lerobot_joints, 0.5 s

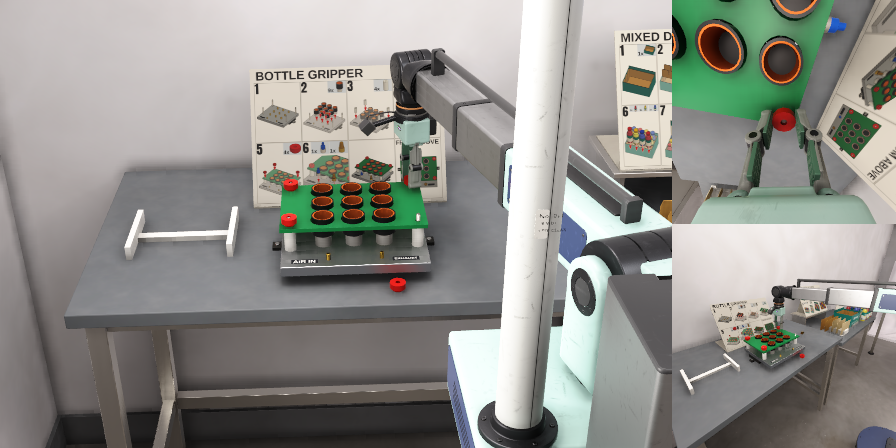R joints -14 89 176 176 0 -90 -90, 837 194 113, 0 0 -100, 97 23 0, 29. Torso joints 698. Camera -847 385 923, 88 -2 -48, -4 -100 -3
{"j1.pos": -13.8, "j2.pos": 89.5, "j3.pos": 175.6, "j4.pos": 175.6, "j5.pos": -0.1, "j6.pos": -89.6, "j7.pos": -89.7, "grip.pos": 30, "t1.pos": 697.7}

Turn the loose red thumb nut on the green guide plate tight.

{"j1.pos": -13.9, "j2.pos": 89.5, "j3.pos": 175.3, "j4.pos": 175.3, "j5.pos": -0.1, "j6.pos": -89.5, "j7.pos": -18.9, "grip.pos": 18, "t1.pos": 697.8}
